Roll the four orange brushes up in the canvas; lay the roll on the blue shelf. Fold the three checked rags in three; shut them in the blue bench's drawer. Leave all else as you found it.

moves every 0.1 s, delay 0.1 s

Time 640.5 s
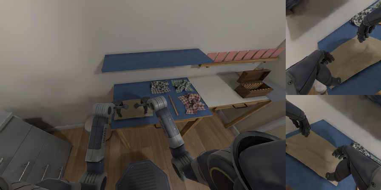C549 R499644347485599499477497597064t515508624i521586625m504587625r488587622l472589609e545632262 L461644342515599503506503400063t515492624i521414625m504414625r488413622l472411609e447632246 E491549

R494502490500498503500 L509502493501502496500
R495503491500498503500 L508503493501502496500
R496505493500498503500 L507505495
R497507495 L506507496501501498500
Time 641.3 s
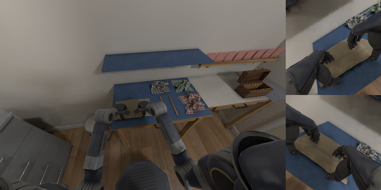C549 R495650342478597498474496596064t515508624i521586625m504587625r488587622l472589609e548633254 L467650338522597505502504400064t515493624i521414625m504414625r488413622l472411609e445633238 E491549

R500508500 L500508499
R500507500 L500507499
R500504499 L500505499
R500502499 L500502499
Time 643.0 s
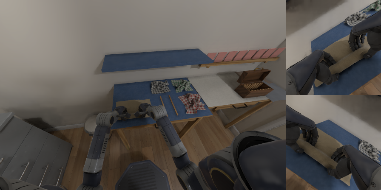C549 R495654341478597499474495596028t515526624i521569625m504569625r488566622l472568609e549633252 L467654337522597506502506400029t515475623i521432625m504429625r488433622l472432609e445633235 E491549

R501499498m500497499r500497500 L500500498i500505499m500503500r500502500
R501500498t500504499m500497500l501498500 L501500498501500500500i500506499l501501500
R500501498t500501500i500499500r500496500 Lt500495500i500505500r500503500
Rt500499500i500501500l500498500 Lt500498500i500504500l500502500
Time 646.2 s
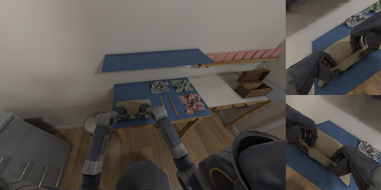C549 R495653340478597500474494596010t515534624i521560625m504559625r488560621l472558609e549633251 L467653336522597507503507400014t516467624i521440625m504437624r487442621l472441609e444633235 E491549

hold
Li499502500m500501500l500501500
Rr500501501 Lt499496499
Li500503500
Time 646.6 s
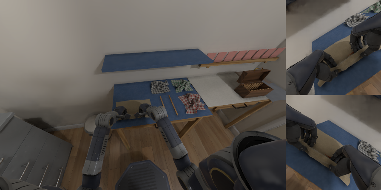C549 R495653340478597500474494596010t516534624i521560625m504558625r488560621l473557609e549633251 L467653336522597507503507400013t516467624i521440625m504438625r487443621l472441609e444633235 E491549

Lt500495499m500502500
Li500503499
Rr499500500 Ll501501500
hold
hold
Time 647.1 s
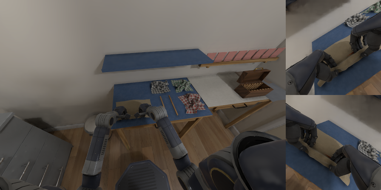C549 R495653340478597500474494596010t516534624i521560625m504558625r487560621l473557609e549633251 L467653336522597507503507400012t516467624i521441625m504439625r487443621l473442609e444633235 E491549

hold
Rr501500500
hold
Li500502500
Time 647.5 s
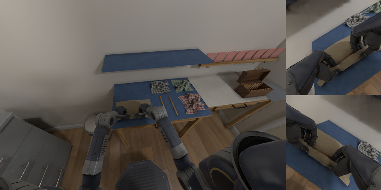C549 R496653340478597500474494596009t516535623i521560625m504558625r488560621l473557609e549633251 L467652336522597508503507400010t516465623i521442624m504439625r487443621l473442609e444633235 E491549

Lm500501500
Lt499496499
Li500503499l500501500
R500501499 Lm500501500
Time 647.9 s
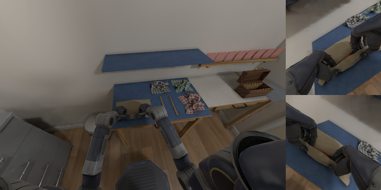C549 R496653340478597500474494596008t516536623i521560625m504558625r488560621l473557609e549633251 L467652336522597508503508400009t516465623i521442625m504440625r487443621l473443609e444633234 E491549

Lm500501500
hold
Rt500505499i500496500 Lt500496499
hold
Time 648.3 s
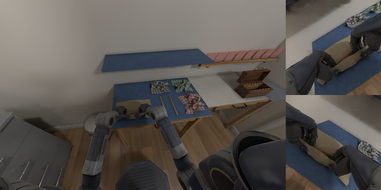C549 R496654340478597500474494596009t516536623i521560625m504558625r488560621l473557609e549633251 L467652336522597508503507400009t516465623i521442625m504440624r487443621l473443609e444633235 E491549

hold
Rt500506499i500495499m500498500l500499500
Rt500506498
Rm500497499l500499500
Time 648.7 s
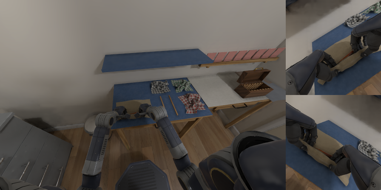C549 R496653340478597500474494596008t516535624i521560626m504558625r488560621l473556609e549633251 L467652336522597508503507400009t516465624i521442625m504440624r487443621l473443609e444633235 E491549

Rt500506498m500497499l500499500
hold
hold
hold
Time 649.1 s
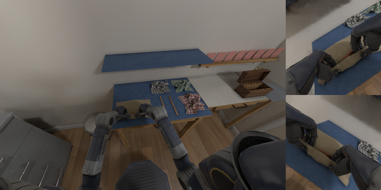C549 R496653340478597500474494596008t516535624i521559626m504558625r488560621l473555609e549633251 L467652336522597508503507400009t516465624i521442625m504440624r487443621l473443609e444633235 E491549

hold
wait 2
Rt500506499 L500505499498500501500
R500500500499500500500t500505499 L500504499
R500499500498500500500 L500503499497500500500
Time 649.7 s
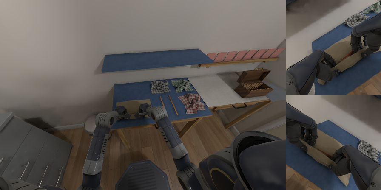C549 R496653340478597500474494596008t516535624i521559626m504557625r488560621l473555609e549633251 L467652336522597507503506400009t516465624i521442625m504440624r487443621l473443609e444633235 E491549

R500498500497500499500l500499500 L500501499496500499500t500497499i499502500
R500496501496500499500t500504499i500497499m500499500r500501500 L500499500496500499500
R499495502496499500500t500503499 L499497501495500500500
R500494502495500500500 L499495502494500500500
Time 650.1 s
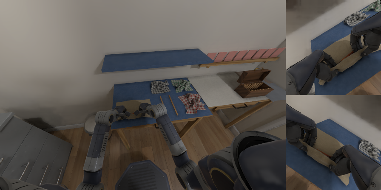C549 R496652340478597494473500596008t516535624i521559626m504556625r488561621l473554609e548633255 L467652336522597500503500400008t516465623i521442625m504441625r487443621l473443609e446633239 E491549

R500493502494500499500t500502499 L500494502494500499500t500499500
R500494503493500498500r500501500 L500494503493500499500
R500496503493500499500 L499495504493500499500
R499497504493500499500t500504499 L499497504493500499500l500501500
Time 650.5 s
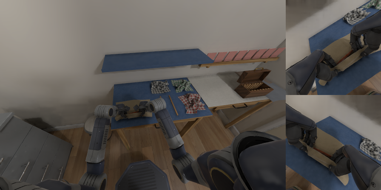C549 R495650341480597484474511596009t516534624i521559625m504556625r488562621l473554609e545632262 L467650337524597490503489401008t516465624i520442625m504441625r487443621l473443609e447632247 E491549

R499498504493500499500 L500497503493500499500
R499498504493500499500 L500498504493500499500
R500499504493500499500 L499499504494500499500
R499499505493500499500 L499499504494500499500
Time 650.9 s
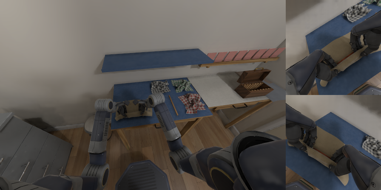C549 R495649343481594473474522594008t516535624i521559625m504556625r488562621l473554609e543630270 L466649339525595480502479402009t516465624i520442625m504441625r487443621l473444609e448630254 E491549

R499499505494500499500 L500498504493500499500
R499498504494500499500 L500498504493500499500
R500499504493500499500 L499499503493500499500
R500499504493500499500 L499499503493500499500
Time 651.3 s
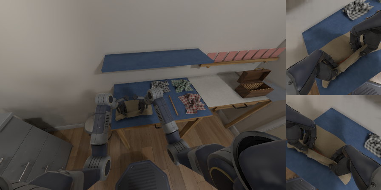C549 R495649345483591463475532591005t515537623i521558625m504556625r488562621l473554609e541628277 L466649340527591470502468405007t516464623i520444625m504441625r487443621l473444609e449628262 E491549

R499499504493500499500 L499499504493500499500t499499500
R499499505493500499500 L499499504493500499500t499501501i501498501m500501501r500498500l500495500
R499499505493500499500 L499499504494500499500t500499500i501500500m500500501r500503500l500499500
R499499504494500499500 L500499504494500499500t500497500i500501500m500501500l500501500
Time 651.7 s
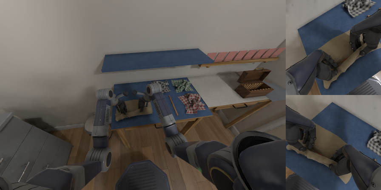C549 R495649347484587453475542587005t515537623i521558625m504556625r488562621l473554609e539625283 L466648342528587460501458409007t515464624i521443625m504441625r487443621l473442609e450625268 E491549

R499500504494499499500 L500500504493500499500t500501500i500499500r500498500l500498500
R500501504493500499500 L499501503493500499500l500496500
R500502505493500499500 L499502504493500499500
R499502505494500499500 L500502504493500499500
